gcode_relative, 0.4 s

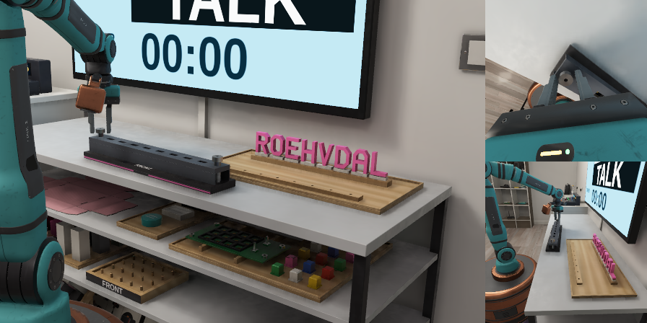R 307 421 83, 0 0 -100, 96 -26 0, 34. Base. Camera 14 -1197 416, 40 88 -25, 91 -41 3

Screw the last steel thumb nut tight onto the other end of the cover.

G91 G1 X0.3 Y0.0 Z-0.4 A0.0 B0.1 C24.9 S34.2
